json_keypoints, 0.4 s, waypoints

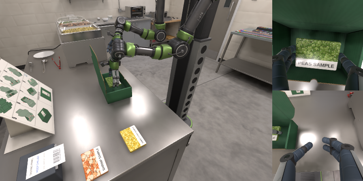R 495 -251 171, 59 0 -81, 0 -100 0, 25, tips 0 -22 145, 12 20 146, -12 21 147. L 590 12 80, 20 1 -98, -7 -100 -3, 110, tips 0 63 145, 12 -64 147, -12 -64 147. Base. Camera 808 723 537, -39 -70 -60, -87 49 -1
{"right": {"points": [424.7, -251.3, 267.7, 495.3, -228.5, 170.7, 495.3, -274.0, 170.7], "thumb": [0.0, -21.9, 145.3], "index": [11.5, 20.2, 146.1], "middle": [-11.5, 21.1, 146.6]}, "left": {"points": [565.9, 10.3, 197.3, 585.4, -53.0, 77.9, 595.1, 76.9, 81.7], "thumb": [0.0, 63.3, 145.3], "index": [11.5, -64.1, 146.7], "middle": [-11.5, -64.3, 146.6]}, "base": [0.0, 0.0, 0.000]}

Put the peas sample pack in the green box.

{"right": {"points": [425.0, -250.3, 267.9, 495.6, -227.5, 170.8, 495.6, -273.2, 170.9], "thumb": [0.0, -21.3, 145.6], "index": [11.5, 20.5, 146.1], "middle": [-11.5, 21.8, 146.5]}, "left": {"points": [566.4, 11.9, 139.0, 586.7, -44.7, 20.1, 595.4, 70.7, 23.0], "thumb": [0.0, 52.3, 147.0], "index": [11.5, -55.4, 148.3], "middle": [-11.5, -55.1, 148.2]}, "base": [0.2, 0.1, 0.000]}
